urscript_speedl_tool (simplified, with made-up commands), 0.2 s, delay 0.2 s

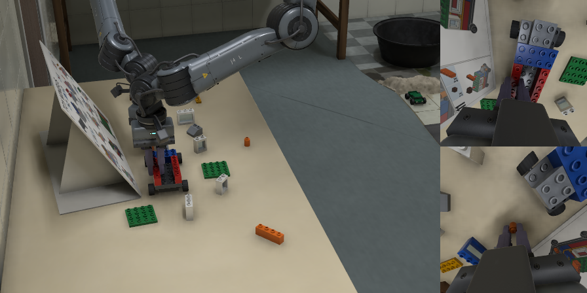R -212 907 1603, 0 100 -1, -36 0 -93, 14. L -176 875 1426, 0 100 0, 99 0 16, 14. Base. Camera 925, -1 50 87, 100 3 0

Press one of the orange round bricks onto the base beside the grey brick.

right: speedl(in_tool([0.000, 0.000, 0.000, 0.00, 0.00, 0.00]), a=5)
right: rq_move(255)
left: speedl(in_tool([-0.003, 0.000, 0.000, 0.01, 0.01, 0.00]), a=5)
left: rq_move(175)
set_base([0.000, 0.000, 0.00])
